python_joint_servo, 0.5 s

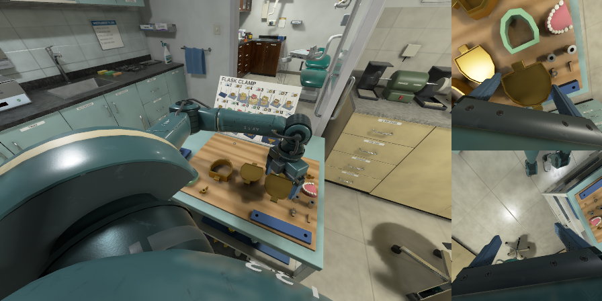R joints -20 138 36 111 -46 80 -139, 384 -244 326, 0 0 -100, 0 100 0, 110. L joints 72 50 -77 109 -101 92 46, 433 208 92, 0 -1 -100, -20 -98 1, 101. Torso joints 438. Base. Head 50 40. Camera 84 65 515, 48 59 -65, 77 -64 0
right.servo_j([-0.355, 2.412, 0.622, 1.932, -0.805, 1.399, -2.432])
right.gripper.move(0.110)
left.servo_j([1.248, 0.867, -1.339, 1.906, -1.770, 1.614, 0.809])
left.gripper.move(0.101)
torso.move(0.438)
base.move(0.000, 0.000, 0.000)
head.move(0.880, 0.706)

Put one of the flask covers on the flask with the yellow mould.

right.servo_j([-0.360, 2.408, 0.616, 1.946, -0.814, 1.385, -2.426])
left.servo_j([1.433, 0.874, -1.229, 1.919, -1.571, 1.815, 0.830])
left.gripper.move(0.090)
torso.move(0.444)
